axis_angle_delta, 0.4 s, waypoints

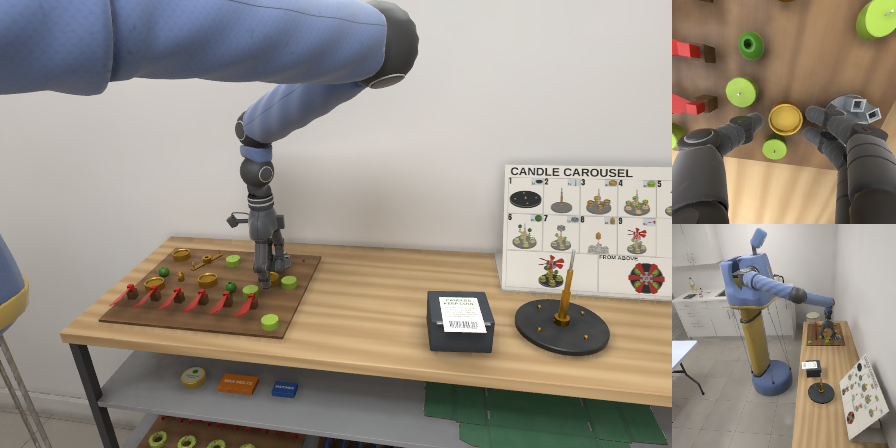R 753 -58 40, 0 0 -100, 93 36 0, 54, tips 0 -39 177, 15 37 178, -15 38 178. Base. Camera -92 -703 638, 80 43 -41, 45 -89 -5

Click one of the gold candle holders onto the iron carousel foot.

position: 0.0 0.0 -1.0; rotation: 0.45 -0.89 -0.06 0.3; gripper: 5.4; thumb: 0.0 0.0 0.0; index: 0.0 0.0 0.0; middle: 0.0 0.0 0.0
base: 0.0 0.0 0.0
